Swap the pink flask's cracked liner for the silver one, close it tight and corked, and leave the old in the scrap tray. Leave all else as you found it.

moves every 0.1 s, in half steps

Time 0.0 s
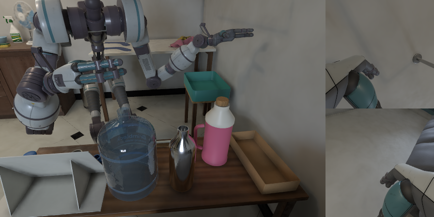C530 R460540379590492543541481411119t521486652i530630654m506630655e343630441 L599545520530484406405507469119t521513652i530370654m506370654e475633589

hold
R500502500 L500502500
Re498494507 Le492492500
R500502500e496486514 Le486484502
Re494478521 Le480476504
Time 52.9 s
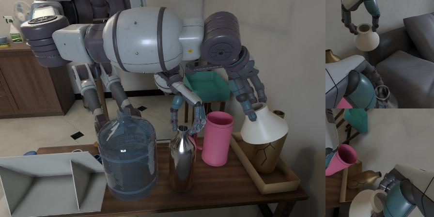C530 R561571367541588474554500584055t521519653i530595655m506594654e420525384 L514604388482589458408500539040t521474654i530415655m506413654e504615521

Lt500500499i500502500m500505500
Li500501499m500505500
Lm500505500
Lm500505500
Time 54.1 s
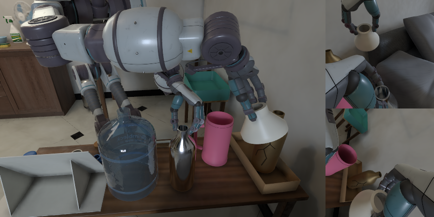C530 R561571367541588474554500584055t521519653i530595655m506594654e420525384 L514603388483589458408500539033t521473653i530417655m506422655e504615521

L498480501
L499464498t501484497i500510497m500505498e523482487
L500454500t502482497i500511497e537474483
L503438503500498500500t502481496i500513496m501506497e543468477
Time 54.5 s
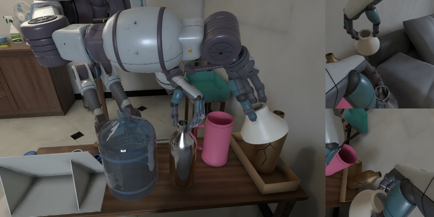C530 R561571366541587474554500584055t521519653i530595655m506594654e420525384 L514598387483589458408501539033t521473653i530418655m505422655e508612519

L502428506501494502500t502481496e530470468
L507408508500490500500e522468454
R498498501 L513398515500486500500e517466445
L519388522502480499500e540448444
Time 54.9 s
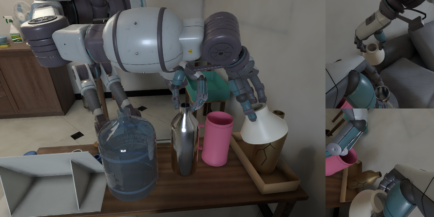C530 R561571367541588474554500584055t521519653i530595655m506594654e420525384 L516578390486589456405500531033t521473653i531418655m506422654e513606511

L527390528502476499500e556434450
L532404530502478499500e548440459
L526426526502482499500e539450470
L515446514502488499500e587420497
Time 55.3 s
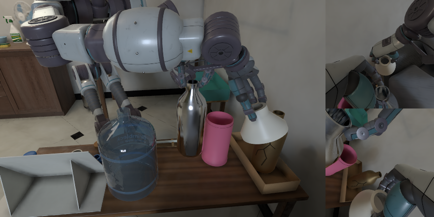C530 R561571367541588474554500584055t521519653i530595655m506594654e420525383 L522560395493589455401500517033t521473653i531418655m506422654e522595503

L512466513502490499500e635382527
L518480518502492501500e616394535
L518482518502494501500e571426523
L512478511501494502500e552436514
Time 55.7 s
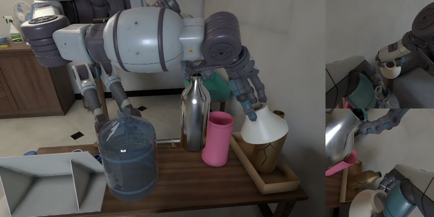C530 R561571367541588474554500584055t521519653i530595655m506594654e420525383 L525556398496589456401501511033t521473653i531418655m506422654e543575508

L512472511501492502500e561418515
L523462522502488501500e576384524
L535450534502484501500e583354534
L543442539501480502500e576342540
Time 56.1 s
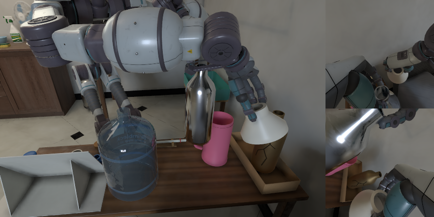C530 R561571367541588474554499584055t521519653i530595655m506594654e420525383 L530548402500590456400501501033t521473653i531418655m506422654e557553512

L551438547502476501500e563344544
L560436555502472501500e551346552
L573438564502468501500e542354565
L581448570502468501500t503480496i499512497e532372574
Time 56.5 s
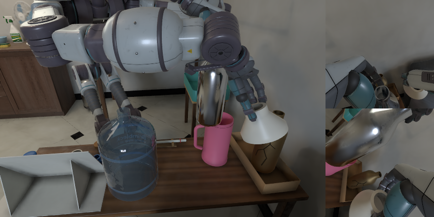C530 R561571367541588474554499584055t521519653i530595655m506594654e420525383 L541538412507590457401500483033t521473653i531418655m506422654e568523523

L583470569504468501500e521394573
L577496565504470501500e515414571
L556518548502478501500e508440554
L531532526502488501500e503464530
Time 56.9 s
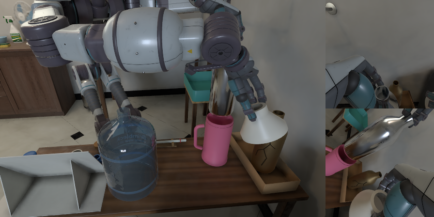C530 R561571367541588474554500584055t521519653i530595655m506594654e420525383 L557537426515591461407500463033t521473654i530418655m506422654e572505538

L509522508e501482512
Re500494500 L501508502500498500500e501492502
Le501500502
L500494500
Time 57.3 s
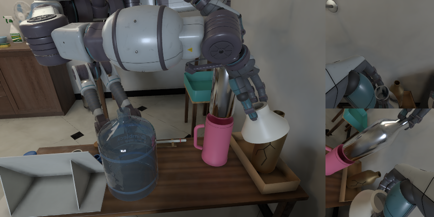C530 R561570366541587474554499584055t521519653i530595655m506594654e420524383 L558539426516591461408500462033t521473654i530417655m506422654e572502539

hold
L502506499
L504520499502500501500m500505498
L504532501
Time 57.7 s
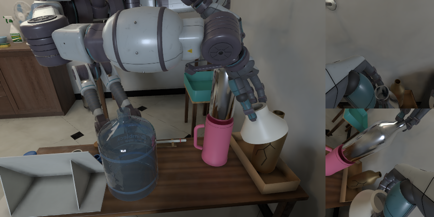C530 R561571367541588474554500584055t521519653i530595655m506594654e420524383 L558542426515591462408500462033t521473654i530417655m506422654e572504539

L502538501e501512502
L501546502e501518504
L498554501e500520500
L498572501e499532498
